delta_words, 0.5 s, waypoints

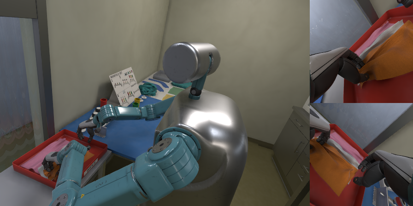R -263 632 786, -5 100 1, -95 -5 31, 30, tips 15 25 124, 21 69 125, 4 69 125. L -344 701 620, -11 99 4, 94 12 -31, 26, tips 15 -26 124, 21 -67 125, 4 -67 125. Base. Camera 724, 7 41 91, 98 -17 0

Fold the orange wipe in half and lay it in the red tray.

R open 1t500500500i501501500m500500500 L down 3 near 1 open 3t500500500i500495500m500494500 B500500500
